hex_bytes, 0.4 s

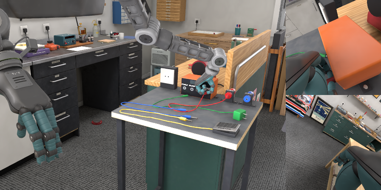R -192 260 479, 0 100 0, 75 0 -66, 96, tips 15 -12 123, 21 106 124, 4 106 125, -13 107 122. L 332 480 1397, 31 95 5, 85 -26 -46, 0, tips 15 -38 104, 18 -59 107, 7 -45 62, -10 -43 55. Base. Camera 508, 0 33 95, 100 -1 0

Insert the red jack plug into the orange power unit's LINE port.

80080080080080080000080080080080080080080080080080080080073B7E380C800800800FF08008008008008008008008008008008008007FF805802
